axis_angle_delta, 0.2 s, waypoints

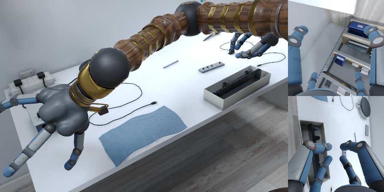R 563 -24 210, 56 41 -72, 71 -69 15, 40, tips 0 -30 179, 30 0 179, 0 30 179, -30 0 179. L 451 835 281, 41 65 -64, -47 -46 -76, 195, tips 0 110 179, 110 0 179, 0 -110 179, -110 0 179. Camera -112 824 712, 72 -39 -57, -53 -85 -8

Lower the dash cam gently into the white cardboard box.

right position: 0.2 0.2 0.8; rotation: 0.17 -0.98 -0.14 3.6; gripper: 4.0; thumb: 0.0 0.1 0.0; index: 0.0 0.1 0.0; middle: 0.0 0.0 0.0; ring: 0.0 0.0 0.0
left position: 0.0 0.0 0.0
